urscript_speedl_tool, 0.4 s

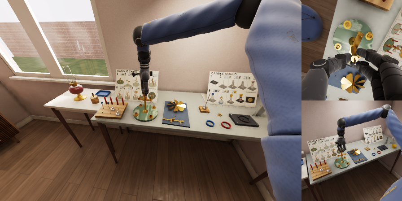R -39 368 638, 0 100 -1, -17 1 99, 2, tips 0 -11 176, 15 20 178, -15 7 176. Base. Head -7 34. Camera 1374, 0 57 82, 100 0 0

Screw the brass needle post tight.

speedl(in_tool([-0.002, 0.013, -0.002, 0.00, -0.01, -1.71]), a=5)
rq_move(220)
set_thumb([0.000, -0.024, 0.000])
set_index([0.000, 0.000, 0.000])
set_middle([0.000, 0.026, 0.006])
set_base([0.000, 0.000, 0.000])
set_head([0.00, 0.00])
